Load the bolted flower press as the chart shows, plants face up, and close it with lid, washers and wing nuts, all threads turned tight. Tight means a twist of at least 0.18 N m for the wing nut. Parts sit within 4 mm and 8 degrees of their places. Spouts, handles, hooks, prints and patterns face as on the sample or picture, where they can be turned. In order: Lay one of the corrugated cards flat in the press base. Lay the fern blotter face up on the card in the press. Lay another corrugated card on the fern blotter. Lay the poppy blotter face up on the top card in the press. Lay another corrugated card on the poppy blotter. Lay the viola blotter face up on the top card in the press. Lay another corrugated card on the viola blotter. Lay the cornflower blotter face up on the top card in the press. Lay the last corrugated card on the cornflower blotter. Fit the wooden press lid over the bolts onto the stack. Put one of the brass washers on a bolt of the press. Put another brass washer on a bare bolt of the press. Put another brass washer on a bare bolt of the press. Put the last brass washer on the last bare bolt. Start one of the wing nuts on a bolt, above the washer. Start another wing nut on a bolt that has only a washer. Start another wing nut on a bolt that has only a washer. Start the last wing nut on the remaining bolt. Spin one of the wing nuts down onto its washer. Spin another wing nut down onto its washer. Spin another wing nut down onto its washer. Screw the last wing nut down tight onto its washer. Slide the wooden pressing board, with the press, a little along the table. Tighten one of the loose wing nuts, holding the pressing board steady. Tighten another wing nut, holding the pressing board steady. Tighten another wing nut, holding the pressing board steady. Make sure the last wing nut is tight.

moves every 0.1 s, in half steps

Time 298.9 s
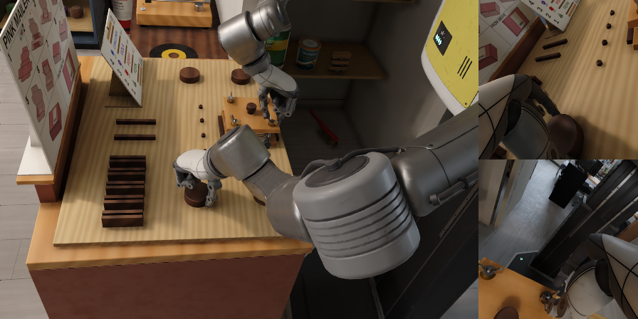C543 R542656459500600500600500496010t516532634i517569635m507548580r489544572e550600535 L499674408500600500578500437037t512489634i518420635m507451567r489454560e542578319

R502522499 Lt501472496
R502512499 Lt501472496
Lt501472496
Lt501472496
Lt502472496
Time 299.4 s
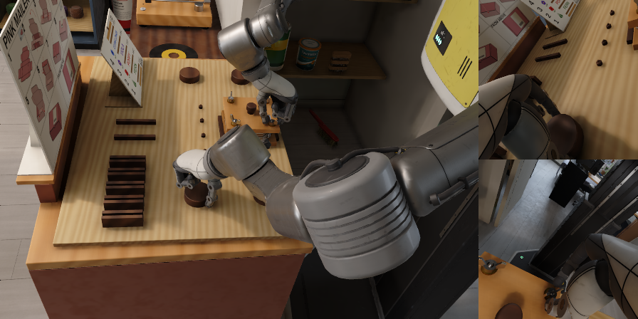C543 R542660459500600499600500496010t516532634i517569635m507548580r489544572e551602534 L499674408500600500578500437037t512489634i518420635m507451567r489454560e542578319

R501498502500504500500t501502500i500499500 Lt502472496
R501498502500530500500t500504500i500496500 Lt502472496
R502500499500562500500t501509498i501493498m500499499r500500499 Lt502472496
R501500502500588500500t500501500i500500501m500499500r500500499 Lt502472496
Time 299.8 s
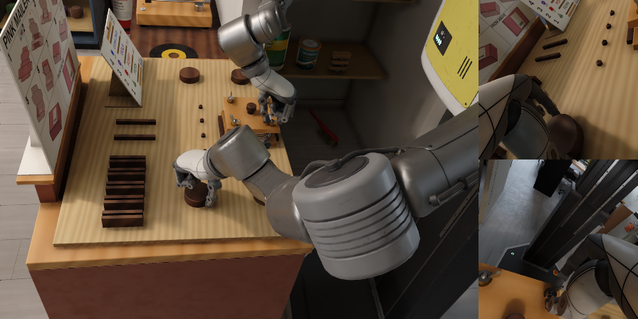C543 R542659458500600500596500473006t516535634i517566635m507547580r489544571e555602539 L499674408500600500578500437037t512489634i518420635m507451567r489454560e542578319

R501500502500602500500t500503499i500498500 Lt502472496
R501500502500608500500t501510497i501492498m500500498r500500498 Lt502472496
R501500502500608500500t502517495i502485495m500500496r500500497 Lt502472496
R501500502498596501500t502516496i502487496r500500497 Lt502472496
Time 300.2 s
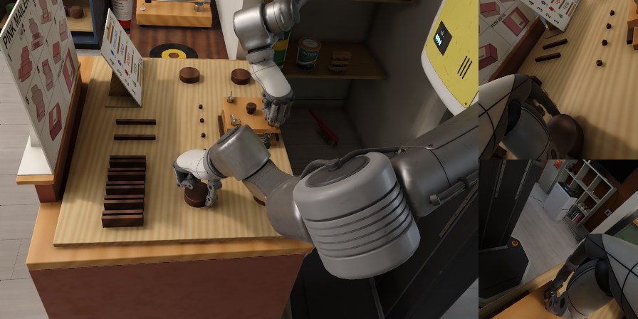C543 R542659458500600501550501413005t516535634i518564635m507547578r489544569e571605552 L499674408500600500578500437037t512489634i518420635m507451567r489454560e542578319

R503500500498584501500t501514496i501489496m500500497r500500497 Lt502472496
R503498500498578501500t501513496i500491497m500500497r500500497 Lt502472496
R503498500498576501500t501511497i500493498m500500497r500500497e581552503 Lt502471496i501524494
R504500499498576501500t501509498i500495499m500500497r500501497 Lt502471496
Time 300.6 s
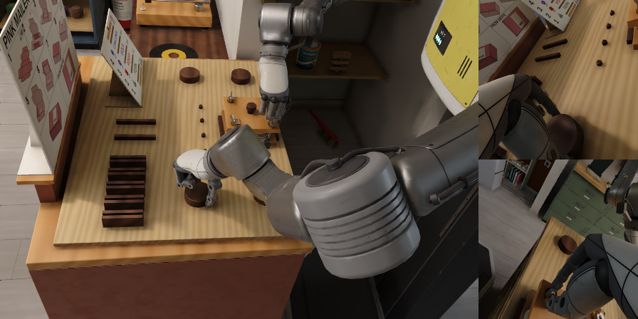C543 R542659459500600501500501400004t516535634i518564635m507547574r489544566e588613557 L499674408500600500578500437037t512489634i518420635m507451567r489454560e542578319

R503500497500576500500t501508498i500496499m500500497r500501497 Lt502471496
R503500497501576502500t501507498i500496499m500501498 Lt502471496
R503500497501578502500t501506499i500497499m500501500r500501500 Lt502470495i502525493
R504500499501578502500t500505499i499498499m500500502r500500502 Lt502470496i502526493
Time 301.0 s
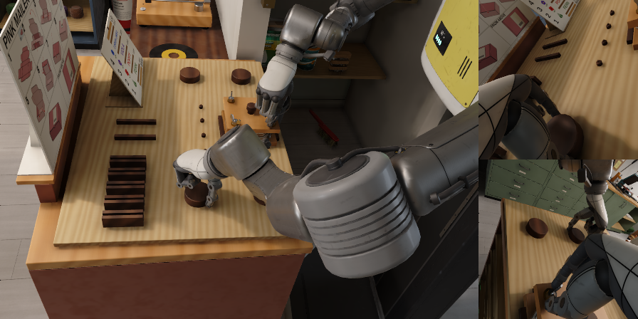C543 R541659459501600500442500419006t516534635i518564635m507548571r489545562e604628550 L499674408500600500578500437037t512489634i518420635m507451567r489454560e542578319

R503500497501578502500m500499503r500500504e564584411 Lt502470495
R503500497501578502500t501505499i499499500m500499503r500499504 Lt502470495i501525493
R503500500500578500500t501504499m499500503r500499503 Lt502470495
R503500500500578500500m499500503r500499502 Lt502470495
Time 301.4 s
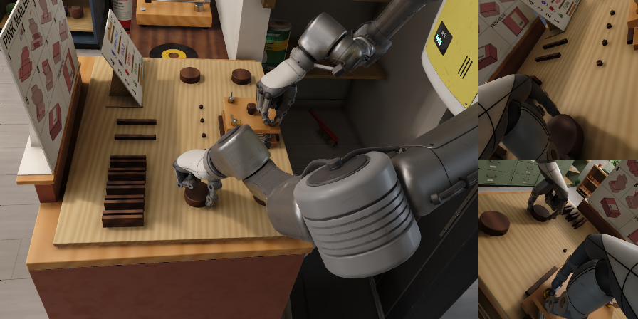C543 R541659459500600499407500462006t516534635i518565636m507547575r489544567e616643531 L499674408500600500578500437037t512489634i518420635m507451567r489454560e542578319

R503500497503574500500r500500502 Lt502470496i501524494
R503500497503552500500m500500502 Lt502470496
R503500497502528499500 Lt502470496
R504500499502514499500i498499499r500500501 Lt502470495i502525493
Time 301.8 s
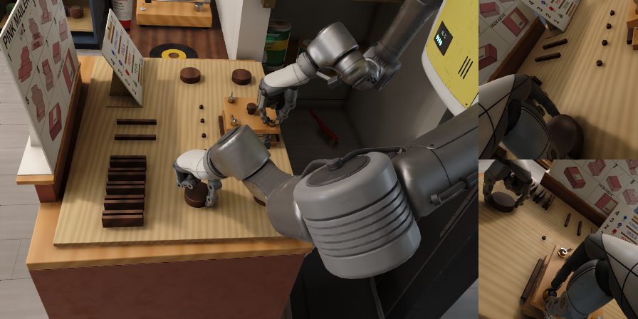C543 R541659459500600499400500498007t516533635i519565636m507547578r489544569e620650516 L499674408500600500578500437037t512489634i518420635m507451567r489454560e542578319

Rm500500501 Lt502469495i502527492
Lt502468495
Rt501505499i499498500 Lt502468495i502525493
R502500499500500500500t501506498i500496499 Lt502468495
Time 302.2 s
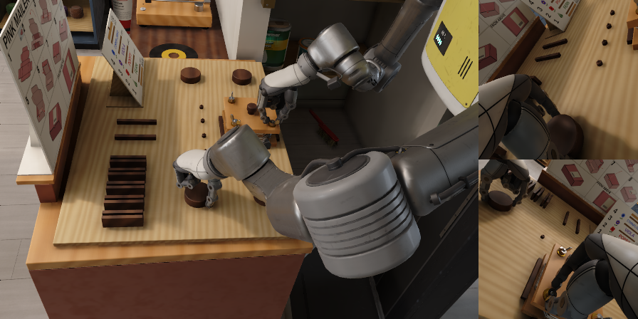C543 R542659459500600500400500499007t516534635i519565636m507547578r489544570e620651515 L499674408500600500577500437037t512489634i518420634m507451567r489454560e542578319

R503500500500478500500t500504499i499498500 Lt502468495i502526493
R504500499500456500500t500501499i499502499m500500501r500500501 Lt502468495
R504500499500448500500t500498500i499504500m500500502r500500502 Lt502469495i502525493
R503500500500450500500i498504500e477464576 Lt502469495
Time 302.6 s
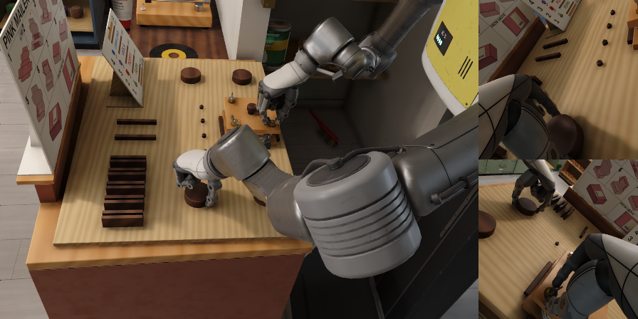C543 R542660459500600501405500468008t516534634i518567635m507547580r489544571e618646525 L499674408500600500578500437037t512489634i519420635m507451567r489454560e542578319

R500498500498468501500 Lt502468495i502527492
Lt502469495
Lt502468495
Lt502468495i501526493
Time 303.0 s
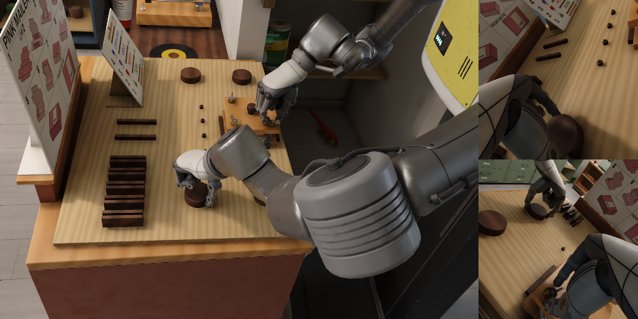C543 R542660459500600500409500459009t516533634i516569636m507547580r489544571e616643532 L499674408500600500578500437037t512489634i519421635m507451567r489454560e542578319

Lt502468495i501525493
Lt502469495
R501500502 Lt502469495
R501502502 Lt502469495i501526493
Lt502469495
Lt502469495i501525493
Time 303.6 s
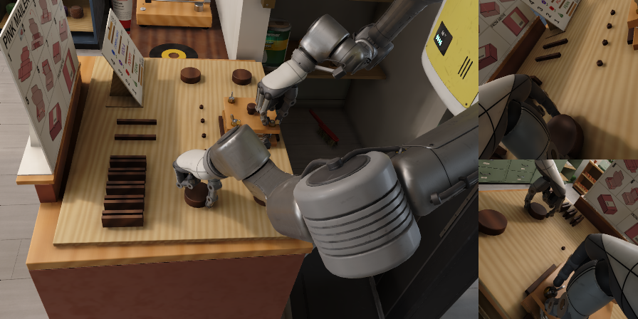C543 R542660459500600500409500460009t516533634i516569636m507547580r489544571e616643532 L499674408500600500578500437037t512489634i518420634m507451567r489454560e542578319

Lt503468495
Lt502468495
R502492499500488500500i500499500 Lt502468495
R500480500500468500500 Lt502468495
R500470503500444500500 Lt502469495
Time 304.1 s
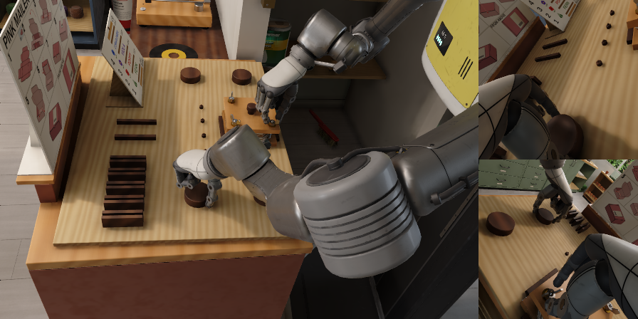C543 R542657459500600500417500445009t516532634i517568636m507547580r489544571e613640536 L499674408500600500577500437037t512489634i518420634m507451567r489454560e541578319

R500468503500420500500e436430579 Lt502469495i502524494
R499474506500408500500e430418579 Lt502468495i502525493
R500484513499404498500e425402578 Lt502468495i502527493
R500492526499404498500e424390574 Lt502468495i502526493
